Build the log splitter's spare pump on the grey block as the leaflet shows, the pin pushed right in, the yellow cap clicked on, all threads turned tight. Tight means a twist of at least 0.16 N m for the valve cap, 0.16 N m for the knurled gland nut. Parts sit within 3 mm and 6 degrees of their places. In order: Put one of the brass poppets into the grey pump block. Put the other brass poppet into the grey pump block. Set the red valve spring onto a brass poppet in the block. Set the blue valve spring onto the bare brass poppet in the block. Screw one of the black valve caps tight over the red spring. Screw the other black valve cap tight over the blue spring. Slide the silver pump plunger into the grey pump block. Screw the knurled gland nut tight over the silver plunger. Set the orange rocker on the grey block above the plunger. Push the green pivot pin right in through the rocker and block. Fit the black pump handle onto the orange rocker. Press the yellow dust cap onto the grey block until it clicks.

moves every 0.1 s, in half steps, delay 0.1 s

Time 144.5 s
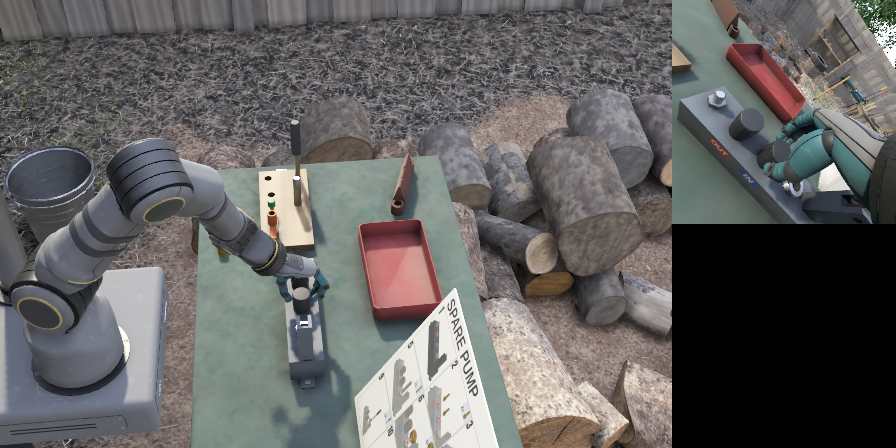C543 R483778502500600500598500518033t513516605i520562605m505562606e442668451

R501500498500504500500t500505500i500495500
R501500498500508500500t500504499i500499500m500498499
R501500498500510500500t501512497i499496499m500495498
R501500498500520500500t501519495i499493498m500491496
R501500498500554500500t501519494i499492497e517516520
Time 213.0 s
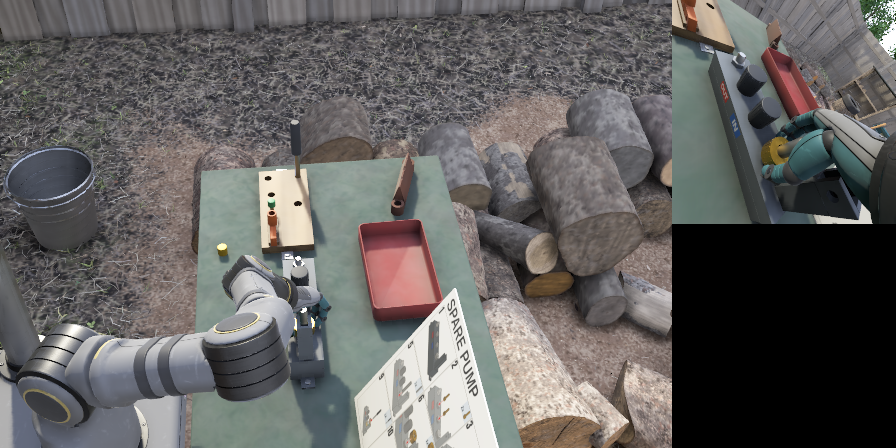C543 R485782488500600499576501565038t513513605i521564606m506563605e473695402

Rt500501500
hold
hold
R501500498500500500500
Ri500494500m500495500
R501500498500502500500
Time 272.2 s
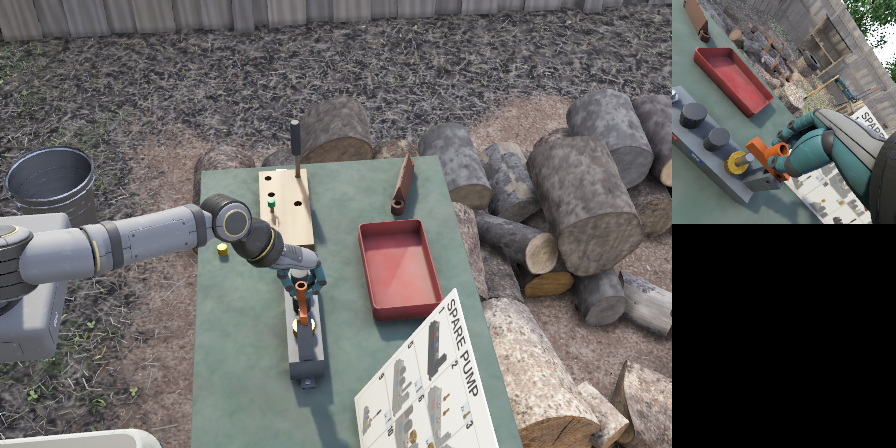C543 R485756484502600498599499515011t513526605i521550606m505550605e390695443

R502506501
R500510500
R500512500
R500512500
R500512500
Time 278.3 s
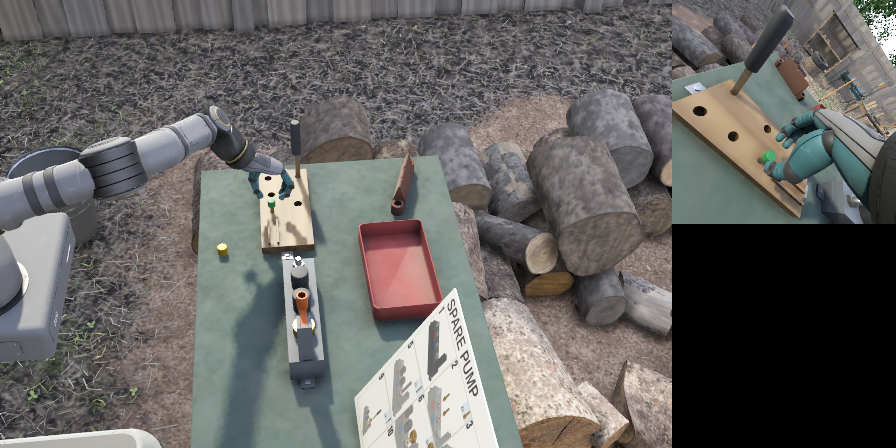C543 R466782576500600500600500509030t513518604i520561605m505561605e413706502

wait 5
R501510498t500504500i500495500m500496500
R501518498
R499524497i500495500m500496500
R499524497t499503500i500495500m500496500
Ri500495500m500496500
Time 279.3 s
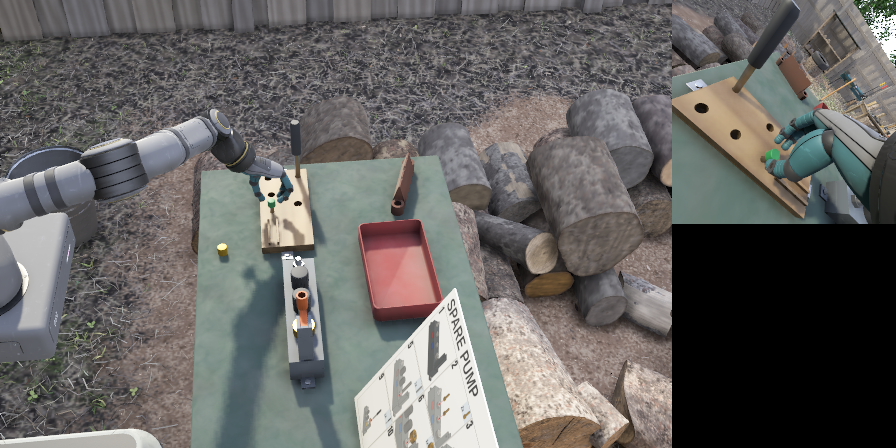C543 R466784576500600500600500509023t513522604i520556605m505557605e414707503

R501508498t500503501i500495500m500496501
Rt500503501i500495500m500496501
Rt500504500i500495500m500495500
Rt500506500i500494500m500494500
Rt500506500i500494500m500494500
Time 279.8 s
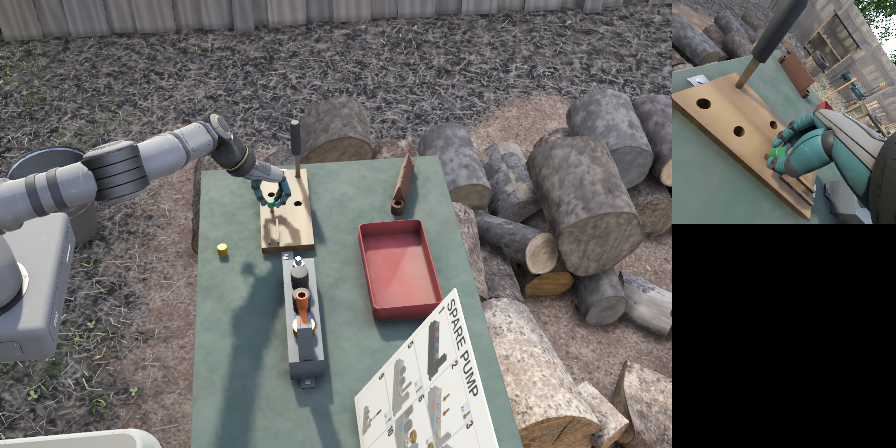C543 R466787576500600500600500509012t513525605i520549606m505551606e414708503

Rt500502499i500498499m500498499
Rt501507497i499497498m500497497
Rt501513495i498496497m500495496
Rt501516495i498494498m500493497
Rt501514496
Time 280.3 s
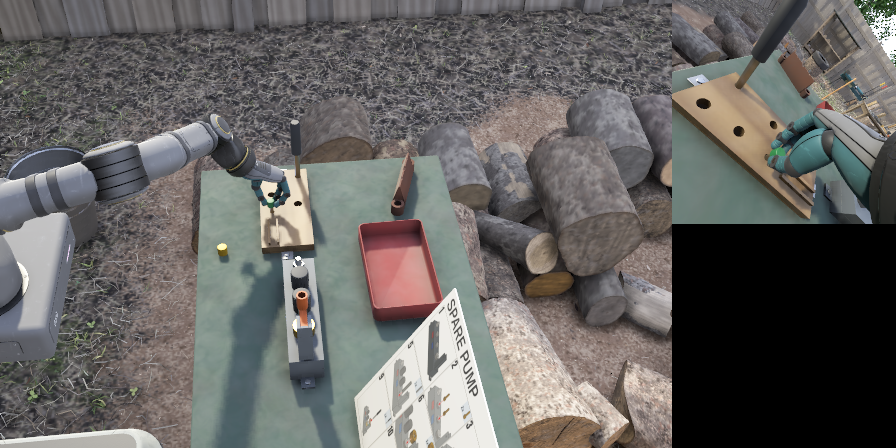C543 R466787575500600500600500509009t513527604i520547605m505550605e414708503

Rt501509498i499496499m500495498
Ri499495498
R501496498
R501488498
R501476498
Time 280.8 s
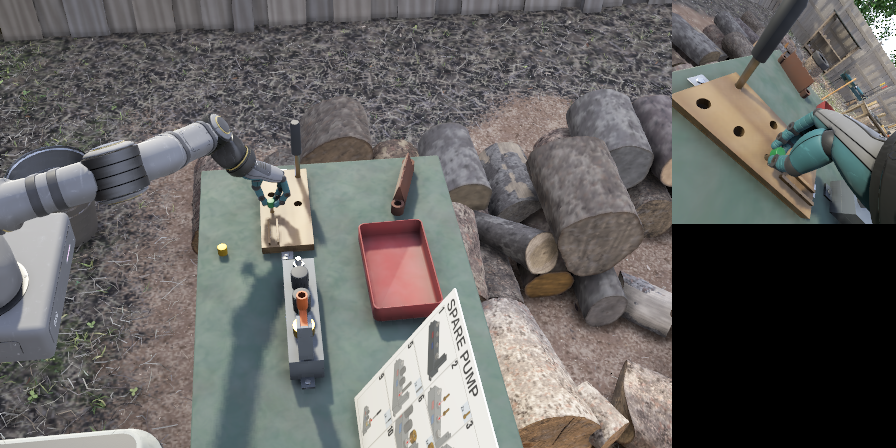C543 R466787575500600500600500509009t513527605i520547605m506550605e414708503

R501466498
R500460496
R497448486506506496500
R497436471512512492500e497458457
R498434443524524484500e494448428
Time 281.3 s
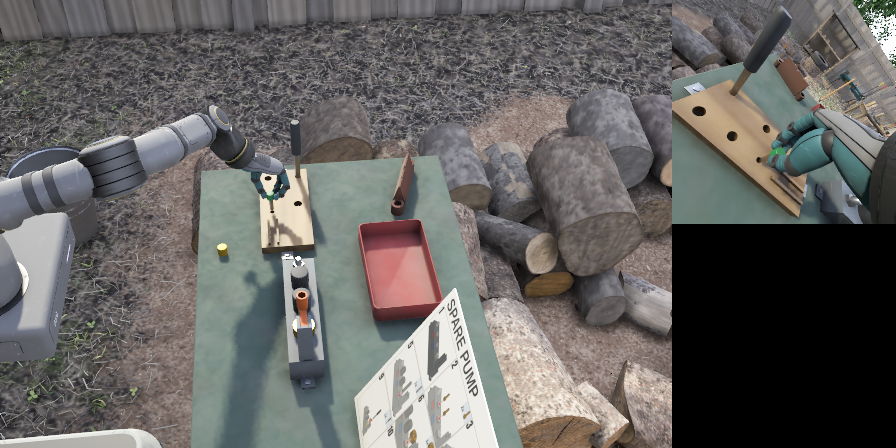C543 R466780575500600501600500508009t513527605i520546605m506550605e413704502

R496442418534534477500e489446408
R494456402541540474500e482448401
R491468394544542473500t501511496m499494497e479460402
R492478392545542471500t501513496e478474408
R492484392545544471500t501514495i499494498m499493497e480490411
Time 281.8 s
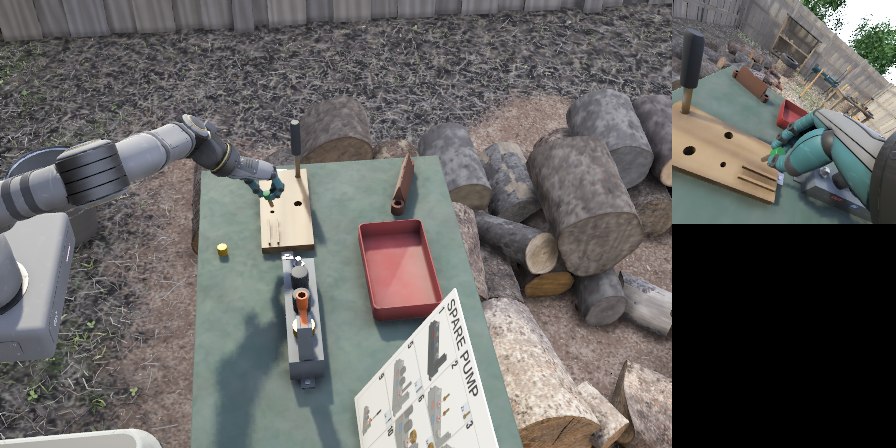C543 R465769560518596522598485484008t513527605i520547605m505550605e411693484

R492488392545544471500e481502418
R493492395545544471500e482514420
R493496395545544471500t501512496e483522428
R493498395545544471500e482532429
R495500395545544471500
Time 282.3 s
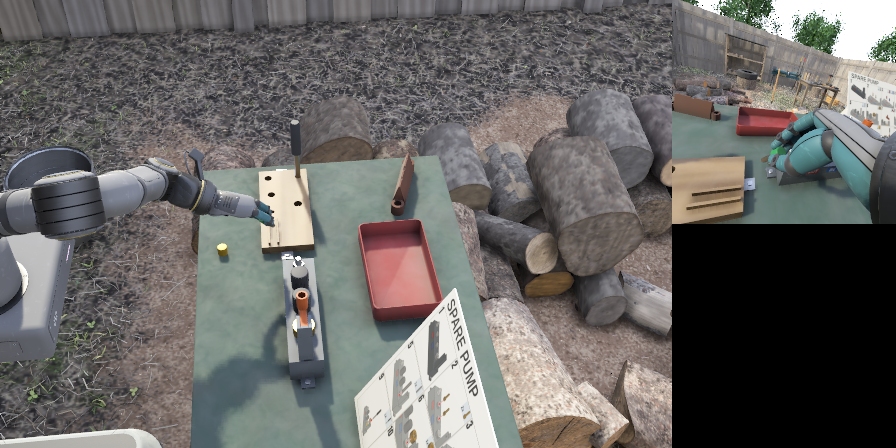C543 R465766538546579540583477450007t513528604i520546605m505550605e407694467

R495500395546542470500
R495504395546542470500
R496506398546542470500
R497506396545544471500e481554448
R498508397545544471500e479558452
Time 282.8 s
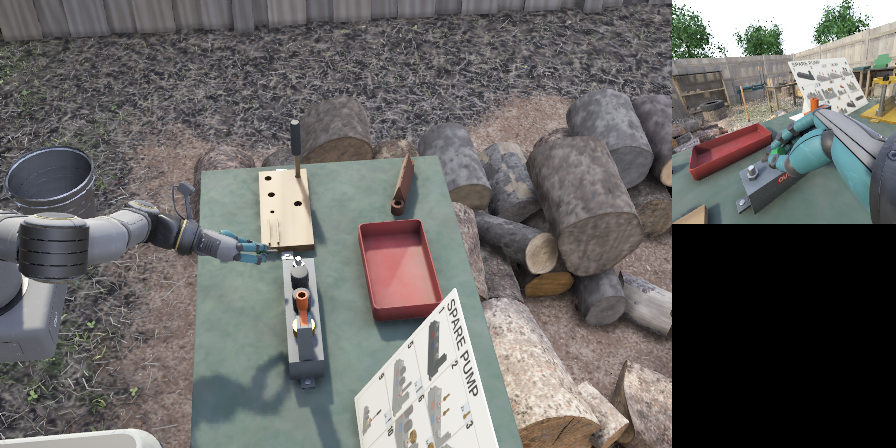C543 R464765517573552544559484421007t513528604i520546605m505550605e403702454

R500508398545544471500t500511497i499495498e475562452
R501510400545544471500t500508498i499496499m500494498e473558456
R503510401545544471500
R504512399543544471500
R508512399542542472500t500509497i499497498
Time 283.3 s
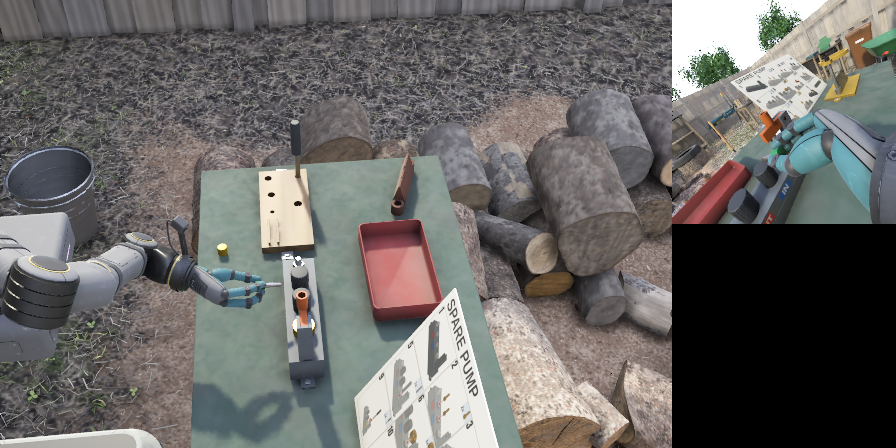C543 R465766495593522530530504405008t513528604i520546606m505550606e398713444

R515512400537538475500
R523508421528528481500
R530506445518516488500
R525502472
hold
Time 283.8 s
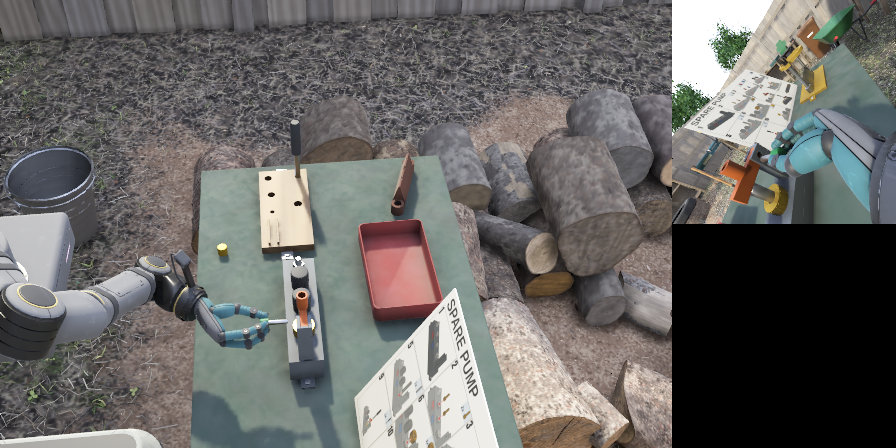C543 R469767477600501510509525403008t513528604i520546605m505550606e392721439

hold
hold
R500500500
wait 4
R502498501499500502500
R502496501500500504500
R504496502499500506500
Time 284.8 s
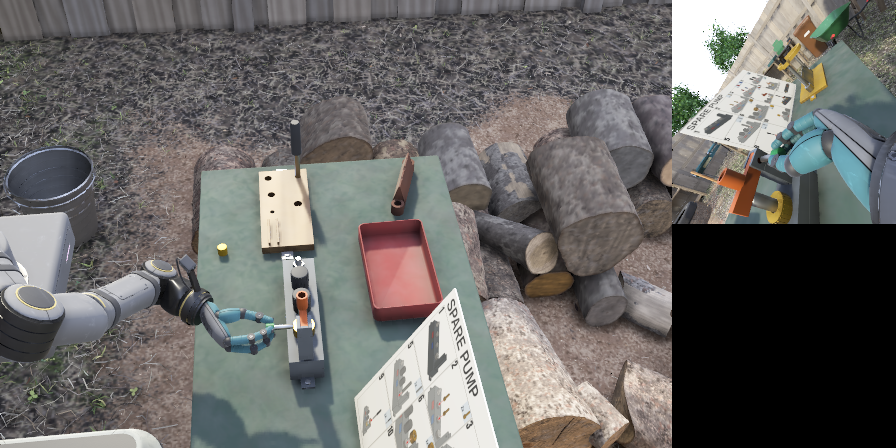C543 R470768475600500509509526404008t513528604i520546605m505550606e392721439

R506498501
R508498501
R511498500
R511498500
R513500501
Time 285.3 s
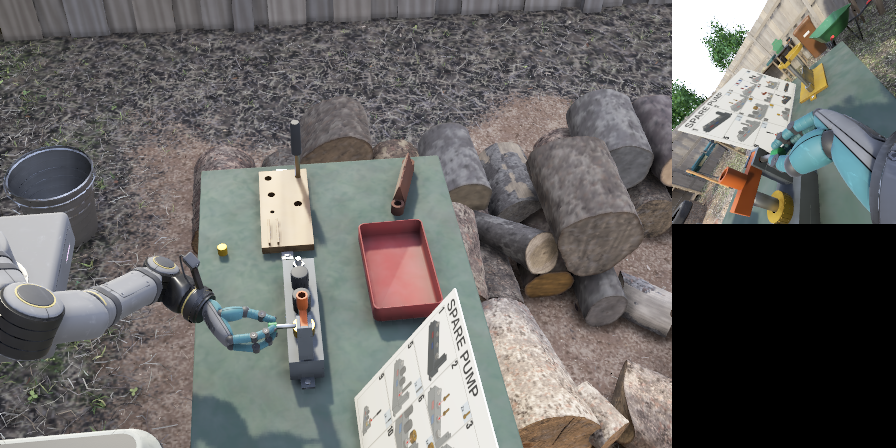C543 R472767475600503509508526404008t513528604i520546605m505550606e392720439

R513500501
R514500502t499508497i499497499m500494496
R514500502
R515500500
R515500500
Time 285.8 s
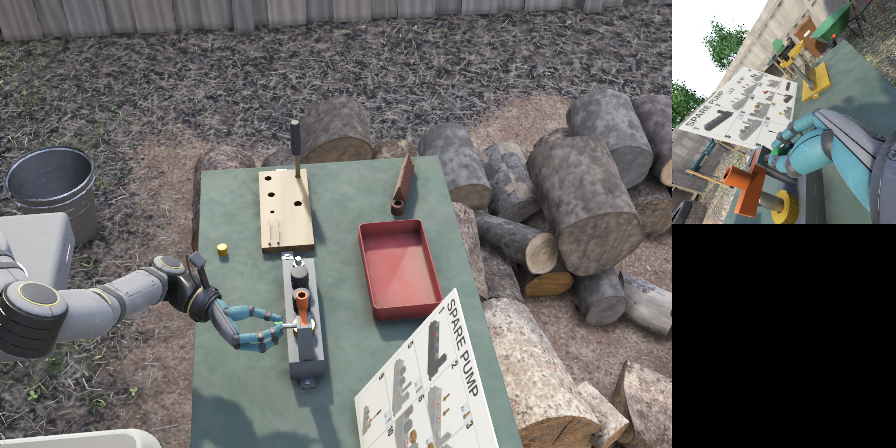C543 R474767475600503509508526404008t512528604i520546605m505550605e393720440

R515500500
R514500502
R514500502t500510497
R514498502
R514498502
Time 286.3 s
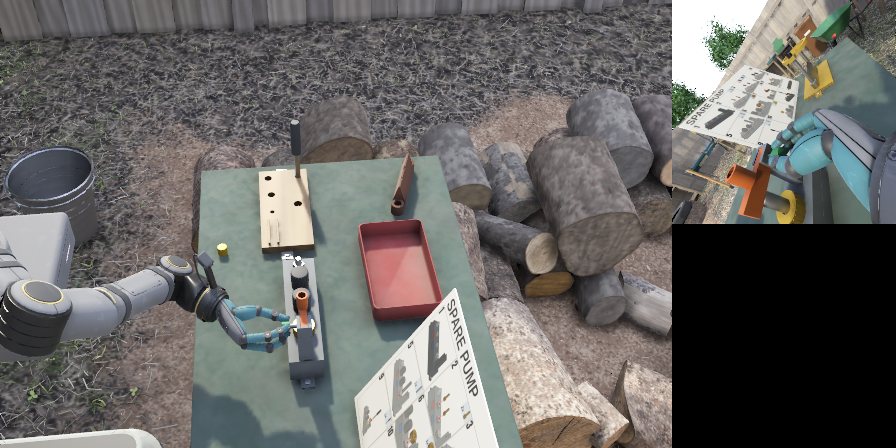C543 R477767476600503509508526404008t512528604i520546605m505550605e395721441

R514500502
R513500501
hold
hold
R500500500t500511497i499496499m500493497
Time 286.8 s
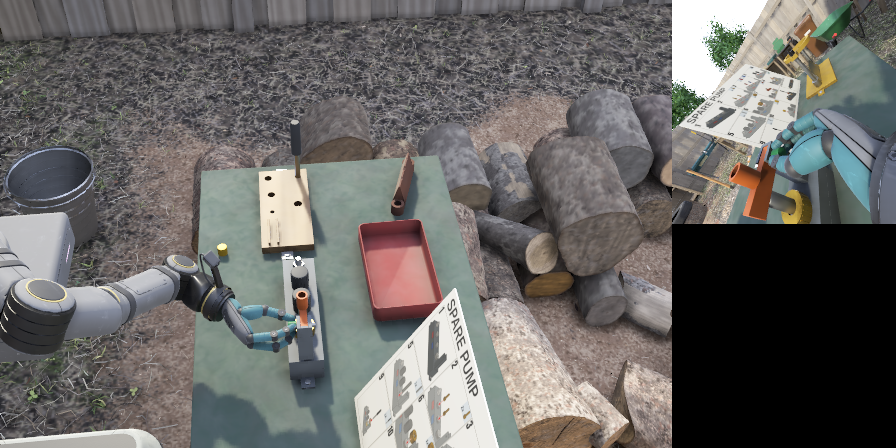C543 R480767476600503509508526404008t512528604i520546605m505550605e396721442

hold
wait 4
Rt500505499i500498500m500496499
Rt500499500i500499500m500499500
Ri500501500m500501500
Rt500499500i500502500m500502500
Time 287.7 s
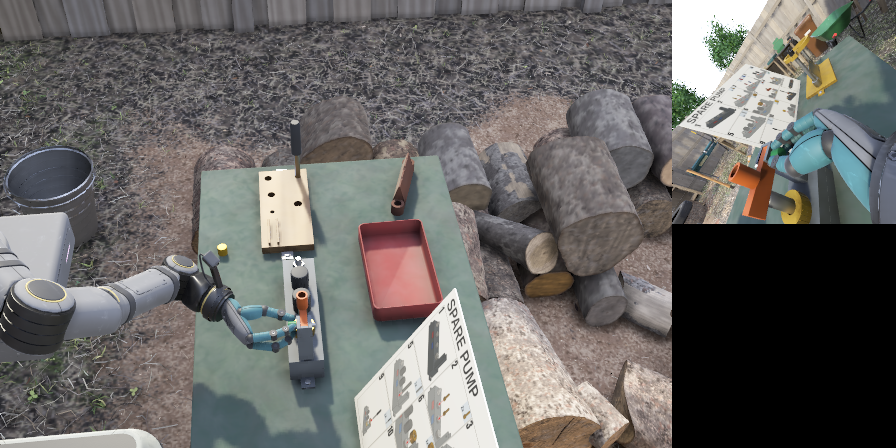C543 R479767476600503509508526404009t512527604i520546605m505551606e395721442

Rt500498500i500503500
Rt500497500i500504500m500503500
Rt500492500i500513500m500509500
Rt501487500i500517499m500513499
Ri499522499m501511500
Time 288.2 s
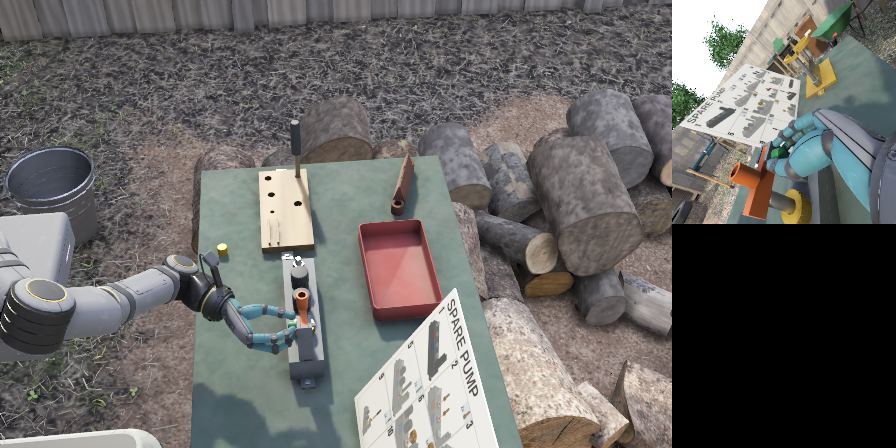C543 R479767476600503509508526404022t512521604i520554605m505558606e396721442

Ri500512500
Ri500503500
Ri500497501
hold
R498498499
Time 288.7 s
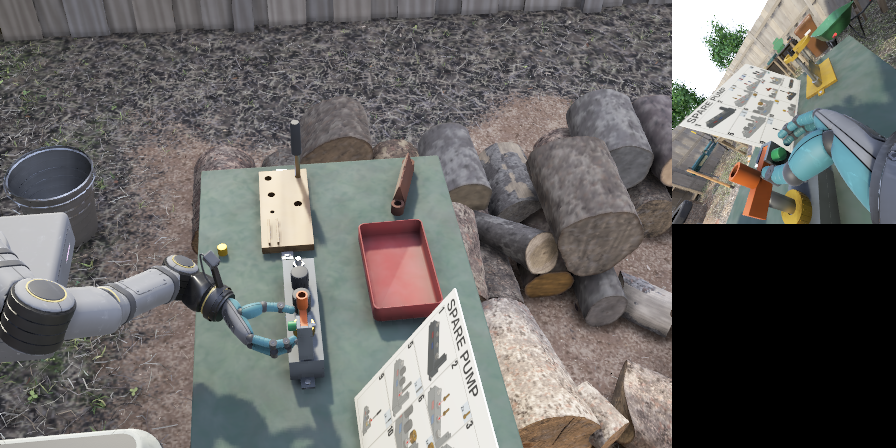C543 R480767476600503509508526404043t513512604i520568605m506566605e396721442

R487498499
R468498497
R457496514497496501500
R457492545495492502500
R466486579491484507500
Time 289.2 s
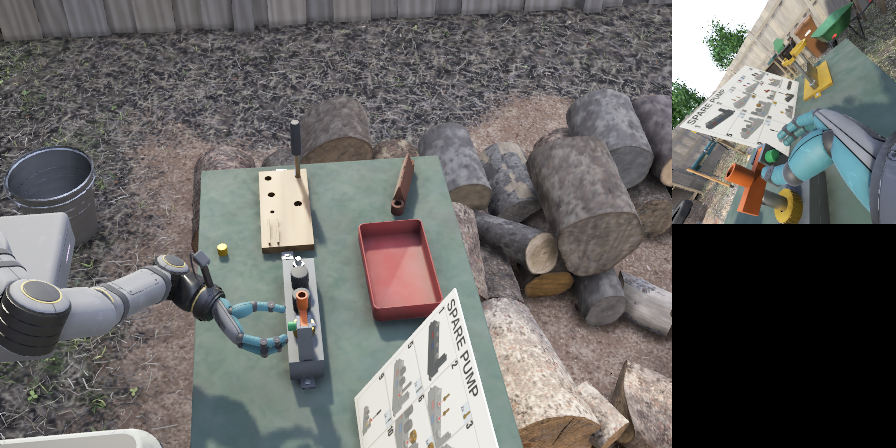C543 R475767477599503510509525404042t513512604i520567606m506566605e394720440

R477482605487476510500
R484480619481468514500
R489480626478464515500e536486542
R492482629478462517500e537486546
R497482629478462517500
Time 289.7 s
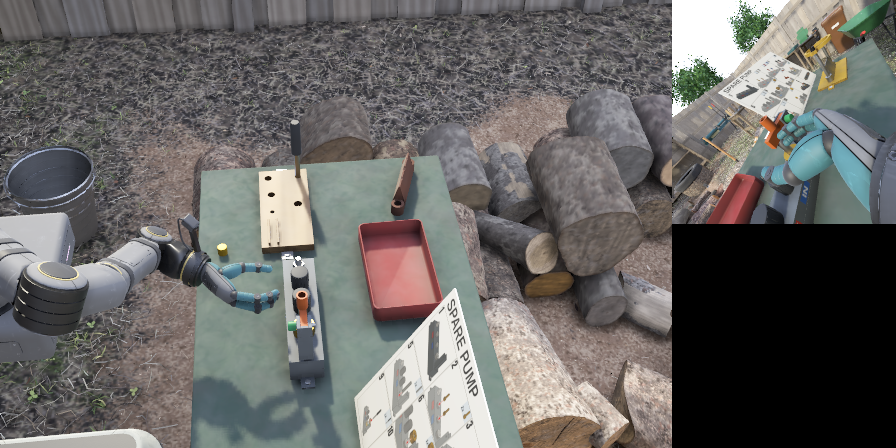C543 R470764500595513527525516405042t513512604i520567606m506566605e400717446

R499482630478462515500
R499484630478462515500
R501486631480462517500
R501486631480462517500
R503486630478462517500e528484562
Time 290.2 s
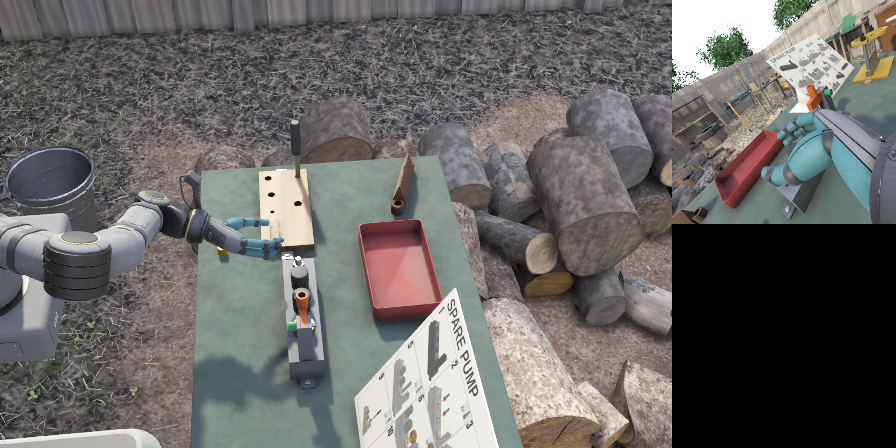C543 R469761528582530548549505413042t513512604i520567606m506566605e408713458

R505488631478462515500
R507490631478462515500
R507494631480462517500
R509494632480462517500
R509496630480462517500e514496574
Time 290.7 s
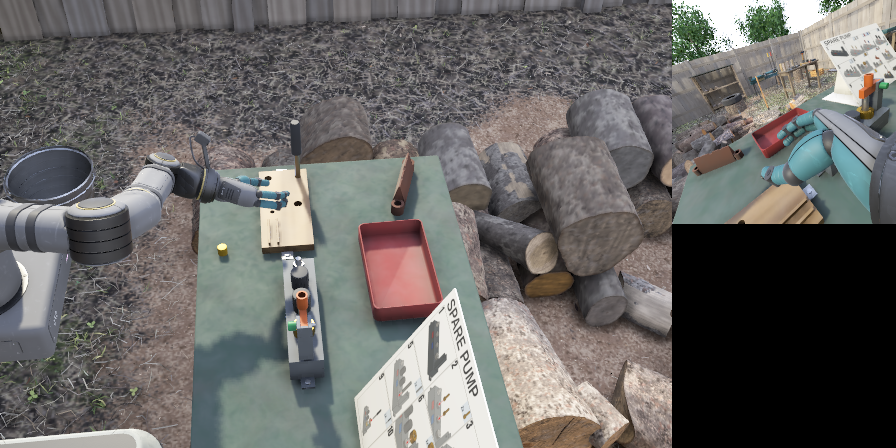C543 R470760556563547561570499428042t513512604i520567606m506566605e413710472

R512500629478462515500
R514504630478462515500
R517512627480464515500
R522520622483468514500
R521528603487476510500e496526585
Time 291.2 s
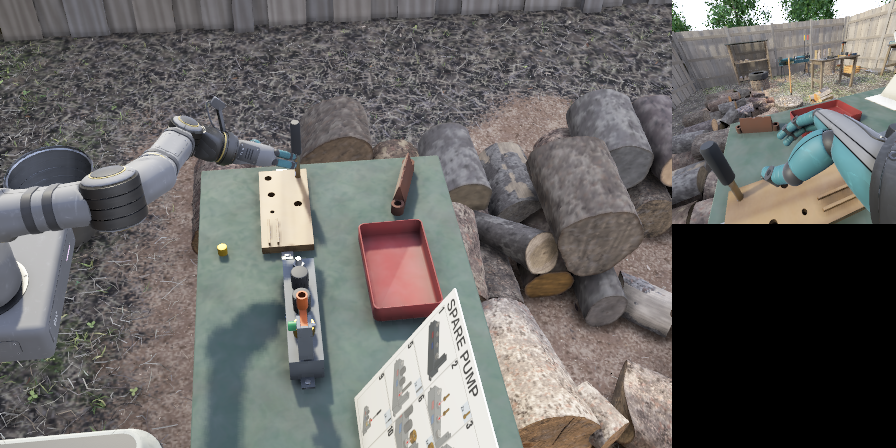C543 R472762583540563566586499449042t513512604i520567606m506566605e416709489

R520532576491484505500e495534567
R515528546
R510518522499496502500
hold
hold
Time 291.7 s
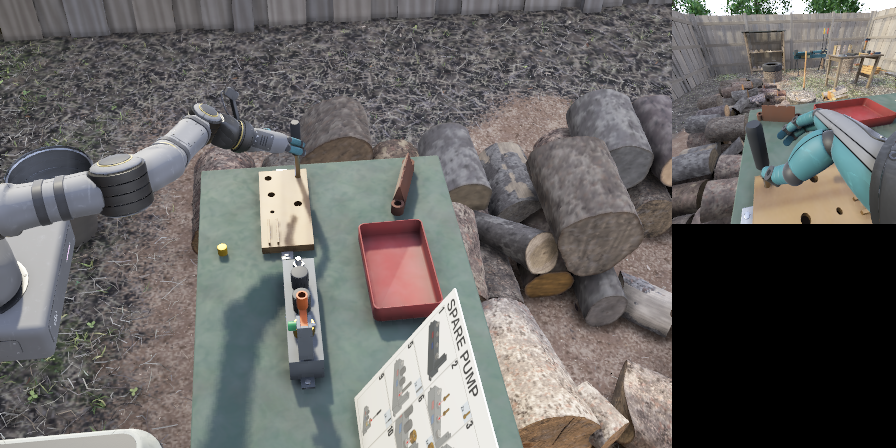C543 R475767597531568566591500458042t513512604i520567606m506566605e415714503

hold
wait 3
R507512509t500505500i500495500m500495500
R515524522
R519534532t500505500i500494500m500494500
R520532530t500504500i500494500m500494500
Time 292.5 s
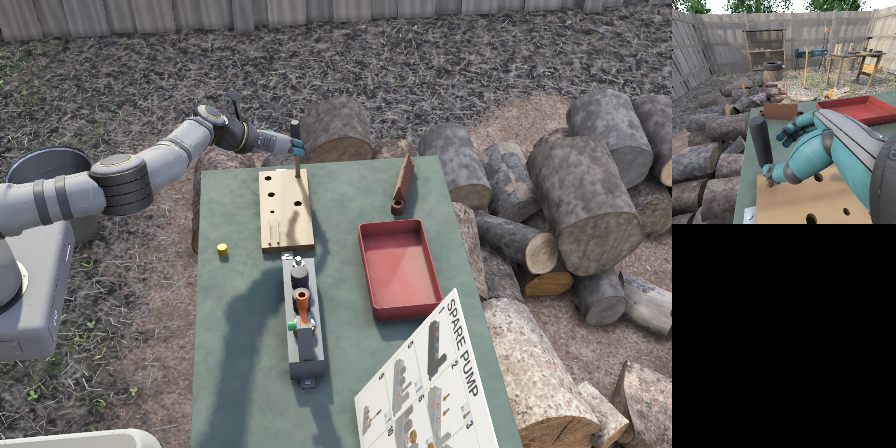C543 R476770599531568566591500458034t513516604i520562606m505562605e414716505

R513522521t500504500i500494500m500494500
Rt500504500i500494500m500494500
Rt500504500i500494500m500494500
R501500498t500504500i500494500m500494500
Rt500505500i500494500m500494500
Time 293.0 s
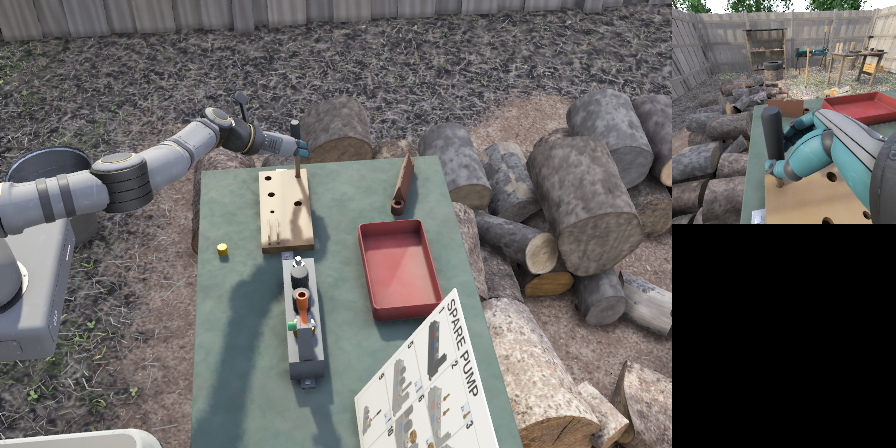C543 R478773603531568566591500458020t513521605i520553606m506553606e413720511

Rt499500500i500493500m500499500
Rt500506498i500497498m500497498
Rt501513496i499495497m499495497
Rt502519494i499494496m499493496
hold
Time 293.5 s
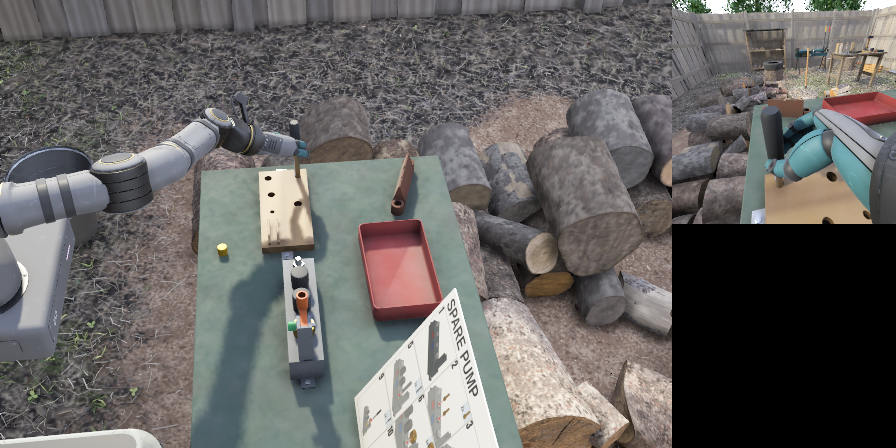C543 R478774603531568566591500458016t513522604i520551605m505551605e413720511

Ri498492498m500492497
Rt501516496
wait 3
R501490498
R501480498
R501472498
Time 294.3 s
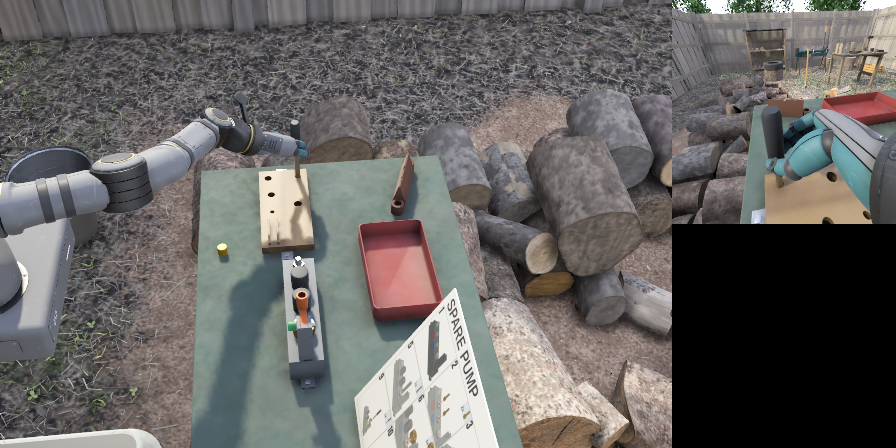C543 R478774603531568566591500458016t513522604i519551606m506551605e413720511

R499470497
R499464497
R500452496
R500434485500502500500
R502420466498504499500e507456464
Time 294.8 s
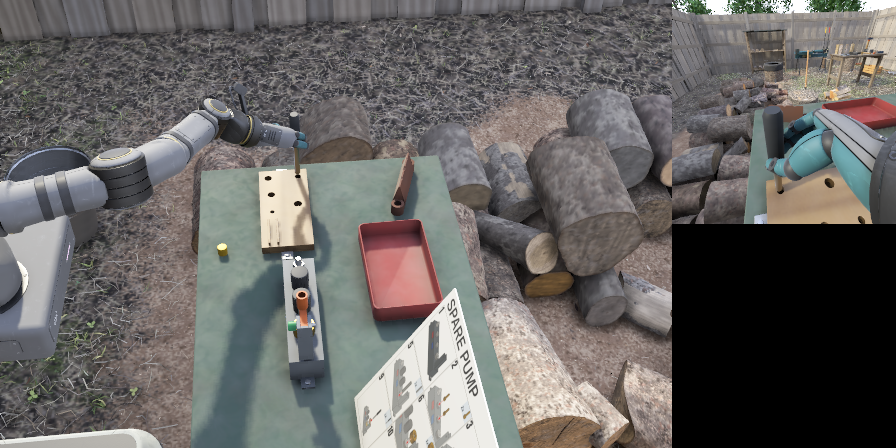C543 R478767603531568566591500458016t513522604i519551606m506551605e413716510

R501414437496508498500e508448440
R502412409496512498500e507440423
R502418390495516496500e502438409
R502424379495518496500e495440404
R502434373494518498500
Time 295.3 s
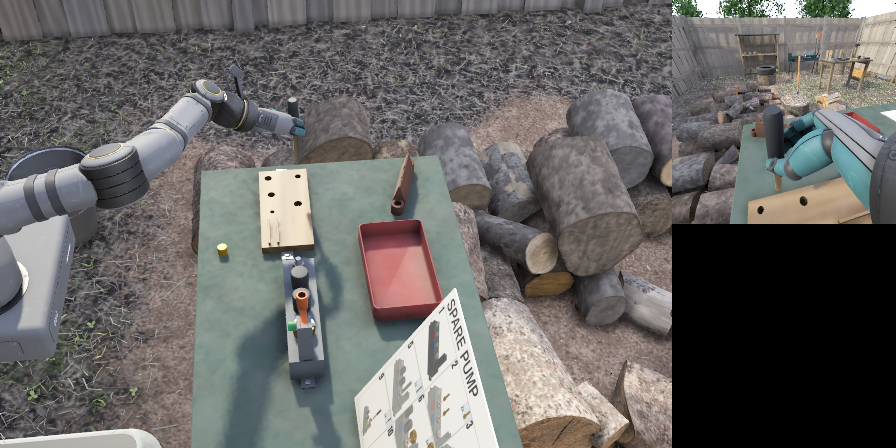C543 R479750590536569563588498452016t513522604i519551606m506551605e414705498

R504438369494518498500
R503444366494518498500
R504448364494520498500e467452410
R504450364494520498500e462460410
R504454364494520498500e457464412
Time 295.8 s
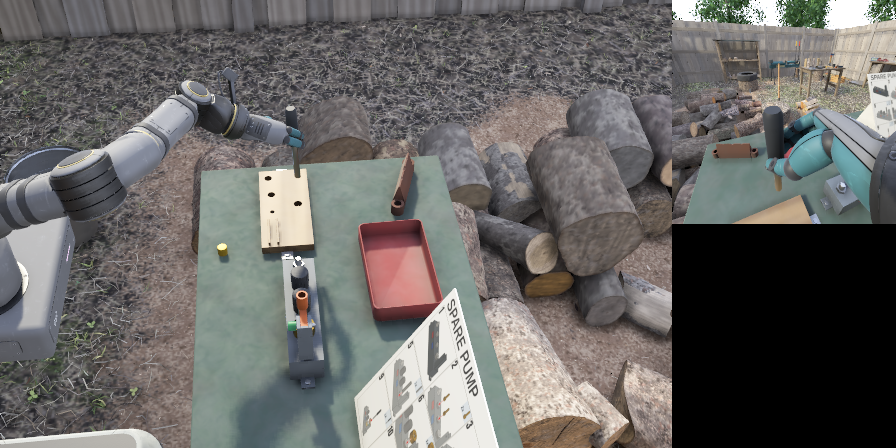C543 R480738563545570555581494442016t513522604i519551606m506551605e410694478

R503456362495518496500e451466416
R503458362495518496500e445468420
R503462362494518498500e441472425
R503464362494518498500e439476430
R503470362494520498500e437480434
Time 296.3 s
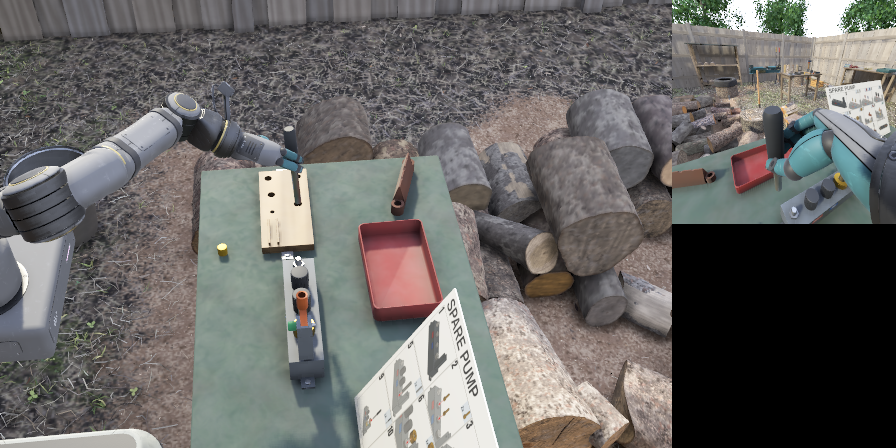C543 R480729534554571546572490432016t513522604i519551606m506551605e400687460

R503474360493520495500e435484437
R505480361495518496500e436490442
R505488361495518496500e436494446
R504502364494516498500e441502451
R503518375494514498500e449510456
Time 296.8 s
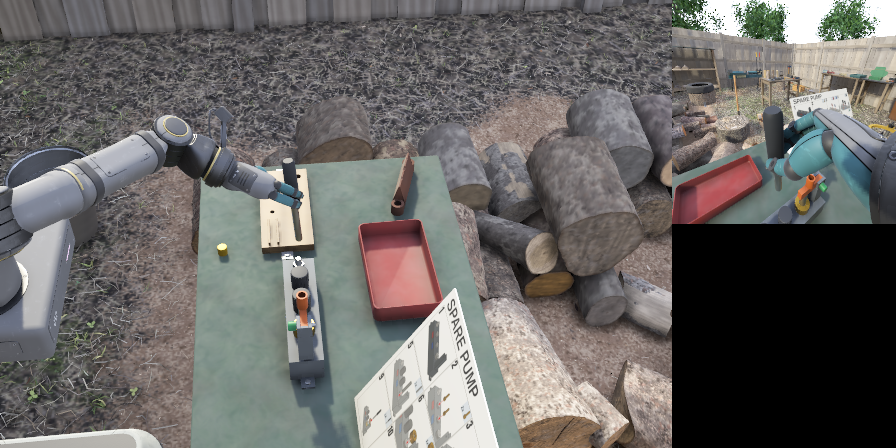C543 R481724505561571536562485423016t513522604i519551606m506551605e386684447

R503536408496510498500
R500544444498508499500
R500536474
hold
hold
